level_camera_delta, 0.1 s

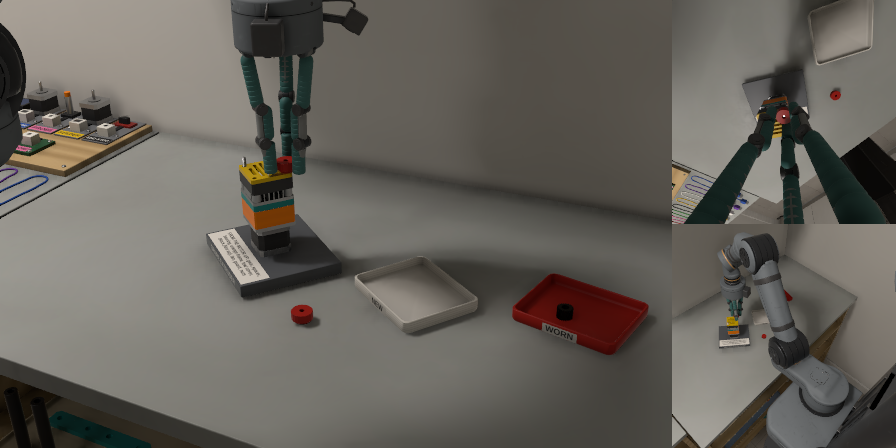R -72 392 939, 0 100 0, 80 0 -60, 23. Base. Camera 535, -1 46 89, 100 3 0

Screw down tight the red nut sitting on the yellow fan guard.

R499500500499475500510 B500500500
